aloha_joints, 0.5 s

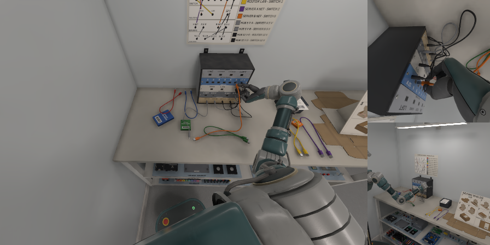R joints 13 34 45 81 70 -92 126, 521 -511 177, 91 41 8, 1 16 -99, 0, tips 15 39 124, 17 59 125, 7 46 61, -10 44 55, -22 42 50. Torso joints 722. Base. Camera 119 -33 633, 53 -21 -82, -37 -93 0
[0.220, 0.593, 0.786, 1.411, 1.224, -1.608, 2.201, 0.00, 0.015, 0.039, 0.124, 0.017, 0.059, 0.125, 0.007, 0.046, 0.061, -0.010, 0.044, 0.055, -0.022, 0.042, 0.050, 0.722, 0.000, 0.000, 0.000]

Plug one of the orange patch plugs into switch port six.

[0.221, 0.593, 0.786, 1.410, 1.224, -1.608, 2.200, 0.00, 0.017, 0.052, 0.120, 0.018, 0.043, 0.119, 0.007, 0.045, 0.063, -0.010, 0.043, 0.056, -0.022, 0.043, 0.050, 0.722, 0.000, 0.000, 0.000]
